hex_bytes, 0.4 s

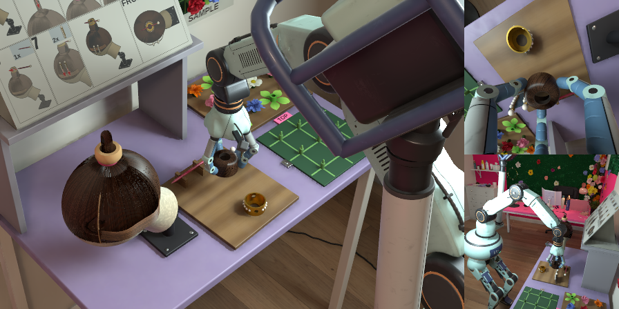R 35 1065 1140, 0 100 -1, -99 0 17, 54, tips 0 -35 146, 31 18 147, -30 17 147. Base. Camera 1158, 3 68 74, 100 -5 0

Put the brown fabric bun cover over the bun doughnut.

8D088A381800800800B86800800800800800800800800800800800800
